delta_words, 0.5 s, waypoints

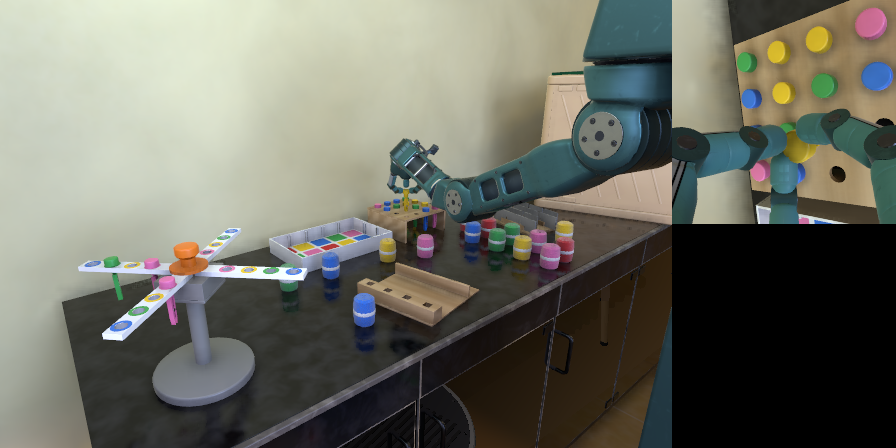R 204 326 1299, 11 78 62, -13 63 -77, 12, tips 0 -7 146, 16 9 151, -16 9 151. Base. Camera 475, -1 32 95, 100 4 0

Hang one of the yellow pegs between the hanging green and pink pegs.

R left 1 up 19 near 2 tipaway 0 close 12t500501500i486492492m514492492 B500500501
